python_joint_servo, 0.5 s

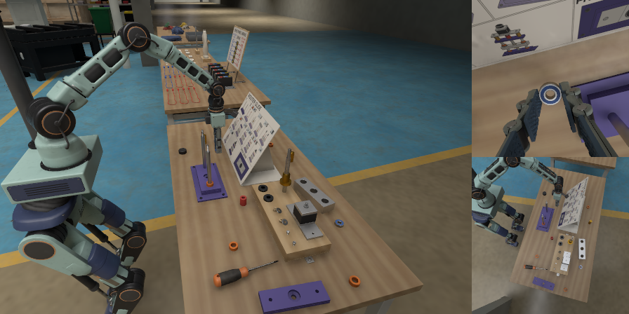R joints -32 53 -17 81 18 48 10, 578 208 78, 1 0 -100, -1 -100 0, 30. Torso joints 358. Base. Camera 377 -860 699, 22 82 -53, 97 -26 0
arm.servo_j([-0.553, 0.923, -0.297, 1.415, 0.315, 0.844, 0.170])
arm.gripper.move(0.030)
torso.move(0.358)
base.move(0.000, 0.000, 0.000)

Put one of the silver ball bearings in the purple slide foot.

arm.servo_j([-0.396, 0.812, -0.333, 1.475, 0.304, 0.905, -0.017])
arm.gripper.move(0.018)
